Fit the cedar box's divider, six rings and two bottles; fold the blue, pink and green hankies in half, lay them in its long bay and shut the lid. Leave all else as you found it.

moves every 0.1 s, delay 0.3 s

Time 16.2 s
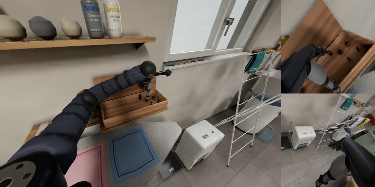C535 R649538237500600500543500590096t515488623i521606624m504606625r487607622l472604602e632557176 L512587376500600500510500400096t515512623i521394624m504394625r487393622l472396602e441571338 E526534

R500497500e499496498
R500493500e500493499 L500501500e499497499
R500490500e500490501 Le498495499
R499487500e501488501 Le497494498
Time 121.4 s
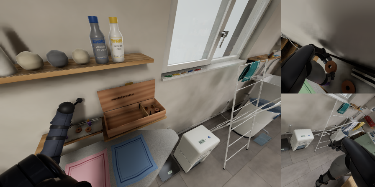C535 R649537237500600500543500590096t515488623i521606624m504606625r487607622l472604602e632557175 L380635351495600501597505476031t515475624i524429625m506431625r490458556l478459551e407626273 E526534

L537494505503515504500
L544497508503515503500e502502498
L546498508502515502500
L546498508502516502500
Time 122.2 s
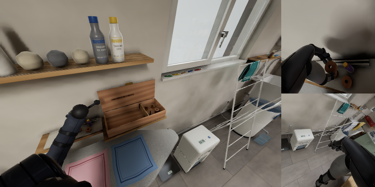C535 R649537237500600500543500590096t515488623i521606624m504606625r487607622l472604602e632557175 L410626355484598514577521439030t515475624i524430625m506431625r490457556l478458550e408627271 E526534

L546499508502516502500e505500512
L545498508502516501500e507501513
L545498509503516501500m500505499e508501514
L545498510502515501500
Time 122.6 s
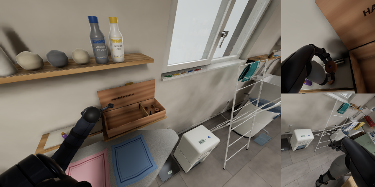C535 R649538237500600500543500590096t515488623i521606624m504606625r487607622l472604602e632557176 L431626359484596521559526424030t515475624i524430625m506431625r490457556l478458550e410627276 E526534

L545499511500514501500
L545500513497513500500
L545500514496512499500
L544500515495512499500
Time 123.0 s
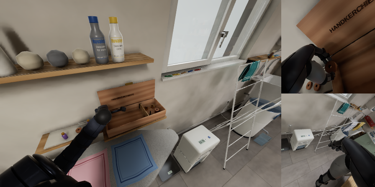C535 R649537237500600500543500590096t515488623i521606624m504606625r487607622l472604602e632557175 L451625363487595527539530413031t515475624i524429625m506431625r490457556l478458550e415628284 E526534

L544499516495512499500
L544499515495511498500
L544500515495511498500
L543500515495511499500
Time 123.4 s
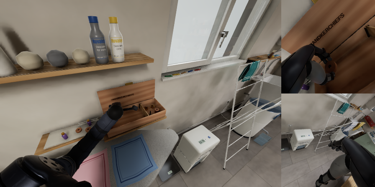C535 R649537237500600500543500590096t515488623i521606624m504606625r487607622l472604602e632557175 L470625369492597522523524406031t515475624i524429625m506431625r490457556l478458550e427628296 E526534

L542499515495511499500
L540499514495510499500
L538500513496509499500e524490517
L536500512496509499500
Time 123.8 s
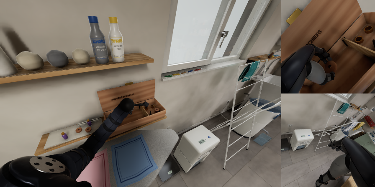C535 R649537237500600500543500590096t515488623i521606624m504606625r487607622l472604602e632557175 L490625376497599516507516402031t515475624i524429625m506431625r490457556l478458550e441626306 E526534

L532500512496508499500
L530501511497506499500
L527503510498503499500
L524505509498501499500
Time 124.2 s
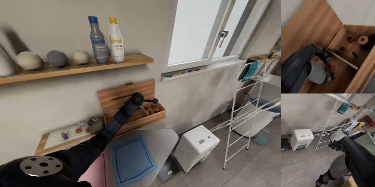C535 R649538237500600500543500590096t515488623i521606624m504606625r487607622l472604602e632557176 L506625381499600509493508401031t515475624i524429625m506431625r490457556l478458550e452621313 E526534

L520506508
L516507507499500500500
L512508506
L508508504
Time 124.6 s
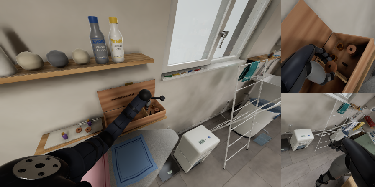C535 R649538237500600500543500590096t515488623i521606624m504606625r487607622l472604602e632557176 L518627385500600504489504401031t515475624i524429625m506431625r490457556l478458550e460619315 E526534

L505508502
L502508500
L500508500
L499505500
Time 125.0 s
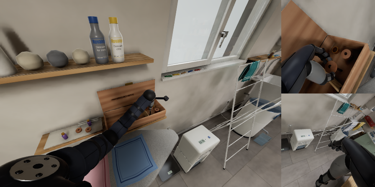C535 R649538237500600500543500590096t515488623i521606624m504606625r487607622l472604602e632557176 L523630388500600504489504401031t515475624i524429625m506431625r490457556l478458550e464618315 E526534

hold
hold
L500500500
hold
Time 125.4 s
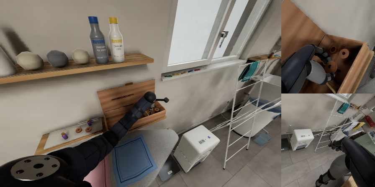C535 R649538237500600500543500590096t515488623i521606624m504606625r487607622l472604602e632557176 L523633388500600504489504401031t515475624i524429625m506431625r490457556l478458550e463619315 E526534

L500501500
L499502500
L499505499
L499506499
L499507500
L499507501
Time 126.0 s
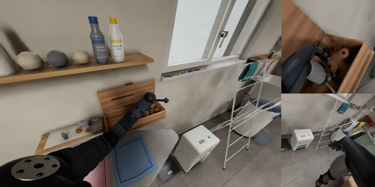C535 R649538237500600500543500590096t515488623i521606624m504606625r487607622l472604602e632557176 L523634388500600504489504401031t515475624i524429625m506431625r490457556l478458550e463619315 E526534

L500507500
L500507500
L500507500
L500507500
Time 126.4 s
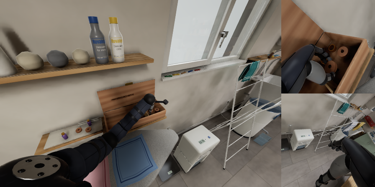C535 R649538237500600500543500590096t515488623i521606624m504606625r487607622l472604602e632557176 L523637388500600504489504401031t515475624i524429625m506431625r490457556l478458550e462620313 E526534

L500507499
L500507500
L500507500
L500505500
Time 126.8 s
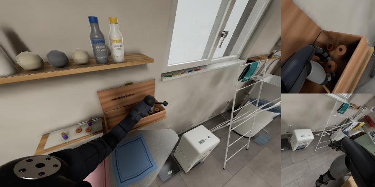C535 R649538237500600500543500590096t515488623i521606624m504606625r487607622l472604602e632557176 L523640387500600504489504401031t515475624i524429625m506431625r490457556l478458550e462621312 E526534

L499503500
hold
hold
L500500500
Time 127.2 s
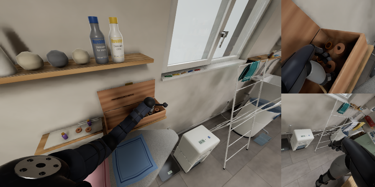C535 R649538237500600500543500590096t515488623i521606624m504606625r487607622l472604602e632557176 L523642388500600504489504401031t515475624i524429625m506431625r490457556l478458550e462622312 E526534

hold
Lt501493499i499504500m500502500
Lt499500500i500501500m500501500
Lt500502500i500499500m500499500
Lt500503500i500497500m500497500
Lt500503500i500496500m500496500
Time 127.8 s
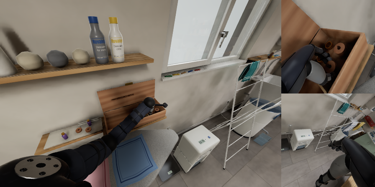C535 R649538237500600500543500590096t515488623i521606624m504606625r487607622l472604602e632557176 L523643388500600504489504401032t515476624i524429626m506430625r490457556l478458550e462622312 E526534

Lt500503500i500496500m500496500
Lt500503500i500499500r500502504l500501503
Lr500501504
Lm500499500r500502507l501502506
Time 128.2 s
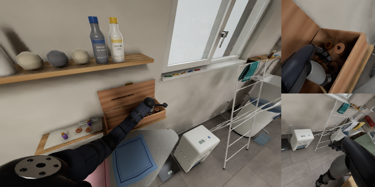C535 R649538237500600500543500590096t515488623i521606624m504606625r487607622l472604602e632557176 L523643388500600504489504401040t514480624i524425626m506426625r490457556l478458550e462622312 E526534

Ll501501503
Li500499500r500500503l501502503
Lr500500502l501501503
Lr500500502l500500502
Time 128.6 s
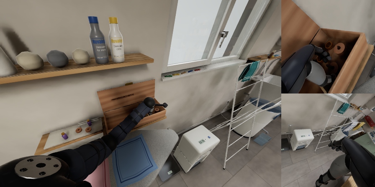C535 R649538237500600500543500590096t515488623i521606624m504606625r487607622l472604602e632557176 L523643388500600504489504401042t514482624i524425626m506425625r490459562l478460555e462622312 E526534

Lr500500502
Ll500500501
L500497500t501501500i500499500m500499500r500500501
L500493500
L500487500
L499482500t500501500
L496479499
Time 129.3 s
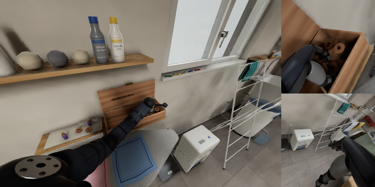C535 R649538237500600500543500590096t515488623i521606624m504606625r487607622l472604602e632557176 L523642388500600504489504401043t515482624i524424626m506424625r490459566l479461559e462622312 E526534

L492477497501500500500
L485477495503500500500
L476478492505500499500
L467483489505497500500e471506495
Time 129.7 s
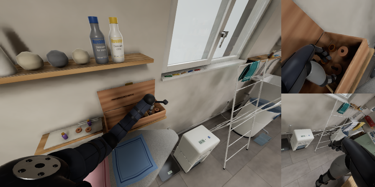C535 R649538237500600500543500590096t515488623i521606624m504606625r487607622l472604602e632557176 L522634387500600504489504401045t515483624i524423626m506423626r490459566l479461559e462620314 E526534

L460489486505494500500
L456495484504491500500
L454499483504489501500
L453501483504489501500
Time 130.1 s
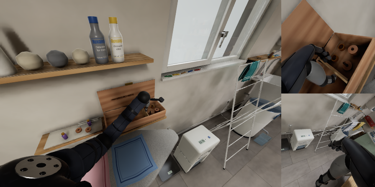C535 R649538237500600500543500590096t515488623i521606624m504606625r487607622l472604602e632557176 L510625384500599512492512401045t515483624i524423626m506423626r490459566l479461559e450622311 E526534

L453501483504489501500
L453500483504488501500
L453501483504488501500
L453501483504488502500
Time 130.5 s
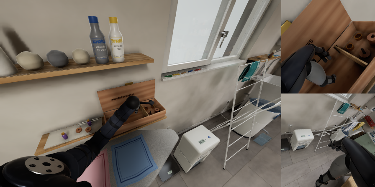C535 R649538237500600500543500590096t515488623i521606624m504606625r487607622l472604602e632557176 L493625377498598518505518402045t515483624i524423626m506423626r490459566l479461559e440626305 E526534

L453501483504488502500e467500475
L454501483504488501500
L454501484504488501500
L456501486502487500500
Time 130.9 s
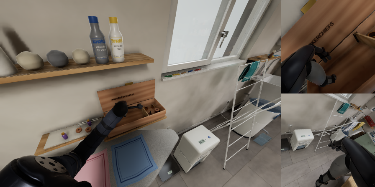C535 R649538237500600500543500590096t515488623i521606624m504606625r487607622l472604602e632557176 L472625370493597524522524406045t515483624i524423626m506423626r490459566l479461559e426628295 E526534

L459501488500485499500
L461502490498484499500
L463502491497484498500
L463502491497483498500e494499492
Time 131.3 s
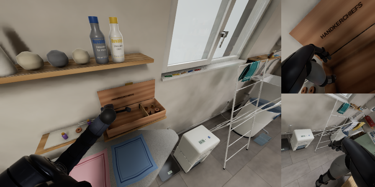C535 R649538237500600500543500590096t515488623i521606624m504606625r487607622l472604602e632557176 L450625363488596527541529414045t515483624i524423626m506423626r490459566l479461559e414628281 E526534

L463502491497483498500
L463502491498483498500
L465502491497484498500
L467502492497485498500
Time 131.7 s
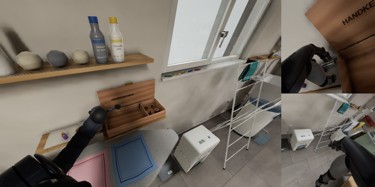C535 R649538237500600500543500590096t515488623i521606624m504606625r487607622l472604602e632557176 L435626358486597521560525424045t515483624i524423626m506423626r490459566l479461559e411628277 E526534

L468502492498486498500
L469502492498486498500
L470501493498487499500e495497499
L472501493498487499500
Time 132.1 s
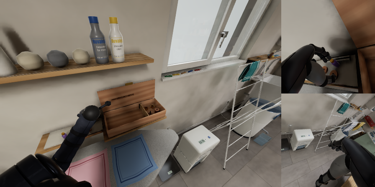C535 R649538237500600500543500590096t515488623i521606624m504606625r487607622l472604602e632557176 L418627354486598513579519442045t515483624i524423626m506423626r490459566l479461559e411628274 E526534

L474501494498488498500e503502502
L478503496498489497500e513507504
L482506498498490497500e517509506
L486509500498491497500e516507506
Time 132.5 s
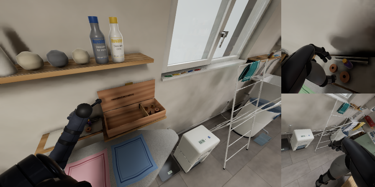C535 R649537237500600500543500590096t515488623i521606624m504606625r487607622l472604602e632557176 L407627351486599508588516456045t515483624i524423626m506423626r490459566l479461559e410628273 E526534

L489511502498492496500e512505506
L491512502499493496500e508503505
L494513501499495497500e506503502
L496514501499497498500
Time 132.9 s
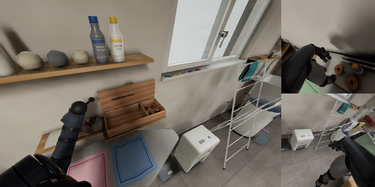C535 R649538237500600500543500590096t515488623i521606624m504606625r487607622l472604602e632557176 L398630350491600503595509471045t515483624i524423626m506423626r490459566l479461559e417631276 E526534

L497515501500498498500
L498516500500498499500
L500515500
L500514500
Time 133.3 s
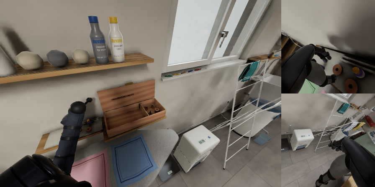C535 R649537237500600500543500590096t515488623i521606624m504606625r487607622l472604602e632557175 L396636350496600501597504477045t515483624i524423626m506423626r490459566l479461559e420633276 E526534

L500512500
L500511500
L500509500
L500507500
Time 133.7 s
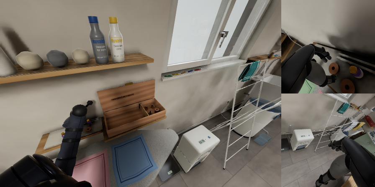C535 R649537237500600500543500590096t515488623i521606624m504606625r487607622l472604602e632557175 L395643350496600501598504479045t515483624i524423626m506423626r490459566l479461559e421634273 E526534

L500505500
L500503500
hold
hold
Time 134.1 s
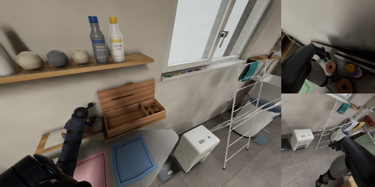C535 R649537237500600500543500590096t515488623i521606624m504606625r487607622l472604602e632557175 L395646350496600501598504479045t515483624i524423626m506423626r490459566l479461559e422635272 E526534

Lt500496500i500505500m500505500
L500501500t500488500i500512500m500512500
Lt500495499i499503499m500502499
Lt500499500i500503500m500502500
Lt500496499i499504499m500503499
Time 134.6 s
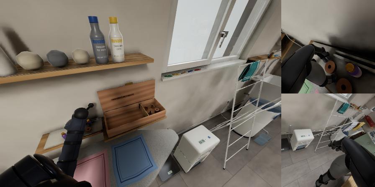C535 R649537237500600500543500590096t515488623i521606624m504606625r487607622l472604602e632557175 L395647350496600501598504479040t515481624i524426626m506426626r490459566l479461559e422635272 E526534

Lt501490499i499507499m500507499r500500497l500499498
Lt501485497i499508498m500507498l501500497
Lr500500497l501499497
Lt501485497i499508499m500507498r500500497l501499497
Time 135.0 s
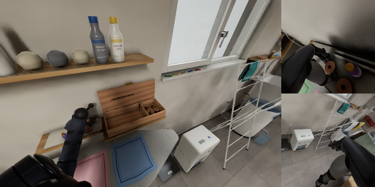C535 R649537237500600500543500590096t515488623i521606624m504606625r487607622l472604602e632557176 L395647350496600501598504479033t515478624i524430626m506430625r490459566l479461559e422635272 E526534

Lr500500497
Lr500500497l500500498
Li499508498r500500497l500500498
hold
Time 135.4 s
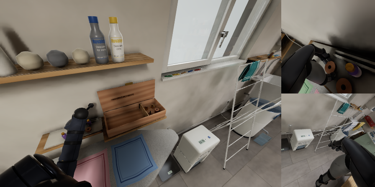C535 R649537237500600500543500590096t515488623i521606624m504606625r487607622l472604602e632557176 L395647350496600501598504479031t515477624i524431625m506432625r490459562l479460556e422635272 E526534

Lr500499497l500499498
L500496499
L500491499
L500486500t501485496r499499499l500499499
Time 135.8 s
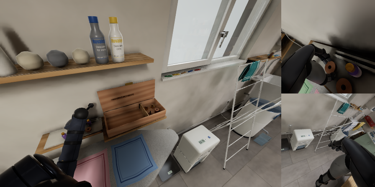C535 R649537237500600500543500590096t515488623i521606624m504606625r487607622l472604602e632557175 L395647350496600501598504479030t515477624i524432626m506432625r490459558l479460552e422635272 E526534

L500482501
L500479500500501500500e491494508
L502477499500502501500
L505477498501505503500
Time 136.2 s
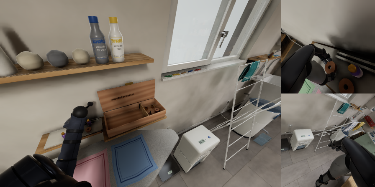C535 R649537237500600500543500590096t515488623i521606624m504606625r487607622l472604602e632557175 L395641350496600501598504479030t515477624i524432626m506432625r490458556l478458551e421634274 E526534

L509479498501507505500
L515482499502510506500
L520485500502513506500
L527490503502514505500
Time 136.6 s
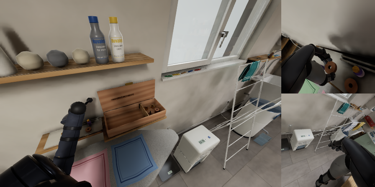C535 R649537237500600500543500590096t515488623i521606624m504606625r487607622l472604602e632557175 L397633350493600502596507474030t515477624i524432626m506432625r490458556l478458551e419632276 E526534

L532495507503515504500
L535498509503516503500e501501498
L536499509502516502500e500500499
L536498509502516502500
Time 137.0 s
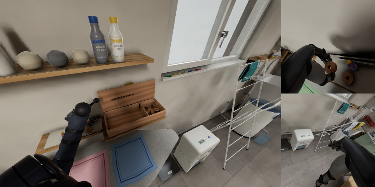C535 R649537237500600500543500590096t515488623i521606624m504606625r487607622l472604602e632557176 L407627351486599507588516456030t515477624i524432626m506432625r490458556l478458551e417632275 E526534

L535498509503516502500
L535498509503516501500
L535498508502516501500
L536498508502516502500
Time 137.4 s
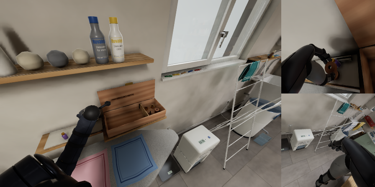C535 R649538237500600500543500590096t515488623i521606624m504606625r487607622l472604602e632557176 L424626356484597516572523435030t515477624i524432626m506432625r490458556l478458551e418632275 E526534

L535499509503516502500
L535499509503516502500e500498507
L535498509502516502500
L537498510501515501500
